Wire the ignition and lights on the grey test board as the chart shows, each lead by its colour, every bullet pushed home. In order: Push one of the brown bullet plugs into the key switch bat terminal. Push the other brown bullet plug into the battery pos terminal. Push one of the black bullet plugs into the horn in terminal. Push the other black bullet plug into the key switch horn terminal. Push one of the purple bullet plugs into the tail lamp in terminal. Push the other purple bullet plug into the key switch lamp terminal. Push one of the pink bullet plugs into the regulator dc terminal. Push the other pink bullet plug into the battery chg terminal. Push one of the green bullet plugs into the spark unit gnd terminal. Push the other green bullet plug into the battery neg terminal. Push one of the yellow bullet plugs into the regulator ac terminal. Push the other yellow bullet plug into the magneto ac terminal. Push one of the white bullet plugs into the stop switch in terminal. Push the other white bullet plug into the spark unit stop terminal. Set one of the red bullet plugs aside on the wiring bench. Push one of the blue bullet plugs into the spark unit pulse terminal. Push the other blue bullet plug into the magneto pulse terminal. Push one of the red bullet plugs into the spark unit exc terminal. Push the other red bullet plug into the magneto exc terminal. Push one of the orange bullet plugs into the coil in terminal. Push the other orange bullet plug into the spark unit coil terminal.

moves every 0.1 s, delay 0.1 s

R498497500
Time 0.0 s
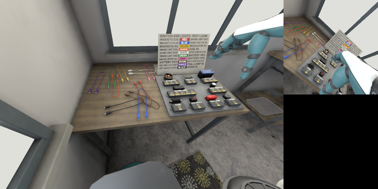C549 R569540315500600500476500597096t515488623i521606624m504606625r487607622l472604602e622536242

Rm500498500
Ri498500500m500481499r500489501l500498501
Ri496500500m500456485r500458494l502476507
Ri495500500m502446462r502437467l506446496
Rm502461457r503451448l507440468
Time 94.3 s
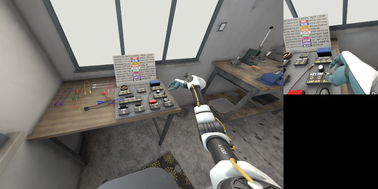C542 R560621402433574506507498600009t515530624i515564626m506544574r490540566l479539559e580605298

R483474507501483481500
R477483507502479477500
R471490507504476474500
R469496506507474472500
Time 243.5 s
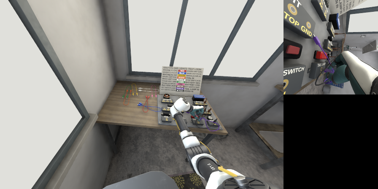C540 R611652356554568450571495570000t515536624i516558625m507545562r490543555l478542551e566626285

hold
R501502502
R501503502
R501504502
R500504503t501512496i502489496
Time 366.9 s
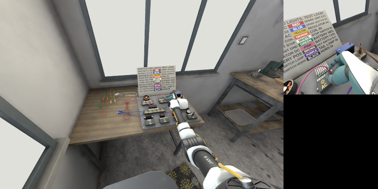C540 R560651415441563551564497577008t516531624i515564626m507544571r490541564l479539558e562621294

R501504502499500500500m500500502l500500501
R500512499497500500500r500499501
R501514496496500500500r500499501
R504507495i500499500l500500501
R508493496
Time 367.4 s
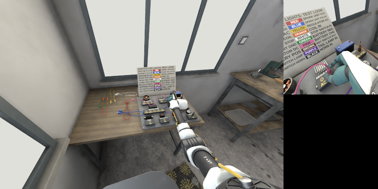C540 R560654414441564549564500577009t515530624i515565626m507544574r490540565l479539559e562622293

R510481495
R512473494499499500500m500500501
R512466494499498499500
R513463495497496498500
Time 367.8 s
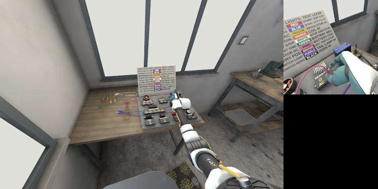C540 R563648411441565549564500577009t515530624i515564626m507544574r490540566l479539560e567622290

R513463497496493496500
R513467500495490494500
R511476501494488492500
R509485502494489493500
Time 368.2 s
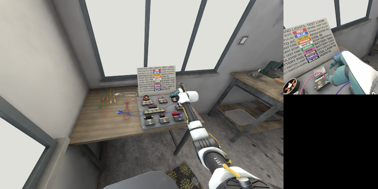C540 R568634409441570541558500582009t515530624i515564626m507544574r490540566l478539560e576618291

R507493503495491494500
R506497503497494496500
hold
hold
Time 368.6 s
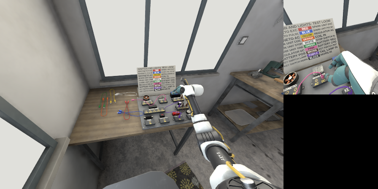C540 R570629408443577529547501588009t515530624i515564626m507544574r490540566l478539560e578612296

hold
B500499501
B501497507
B502494517
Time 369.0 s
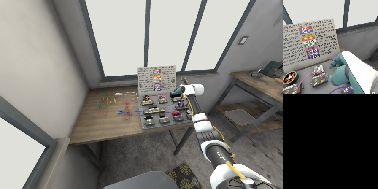C540 R571629408443577528546502589009t515530624i515564626m507544574r490540566l478539560e578612296

B503490528
B504486537
B505481547
B507478556
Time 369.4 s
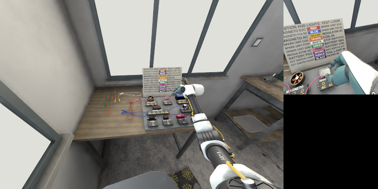C540 R571629409443577529546502589009t515530624i515564626m507544574r490540566l478539560e579612295

B508476563
B509474569
B509472575
B510470580
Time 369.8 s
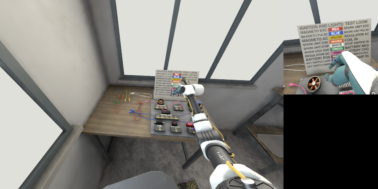C540 R571629409443577529546502589009t515530624i515564626m507544574r490540566l478539560e578612294

B510469583
B511467586
B511467586
B511467586
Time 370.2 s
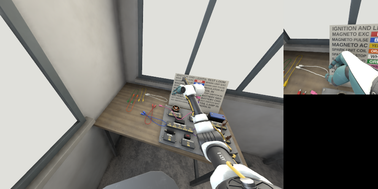C541 R571630406443577528546502589009t515530624i515564626m507544574r490540566l478539560e580612287

B510469582
B510470579
B509472574
B509475569
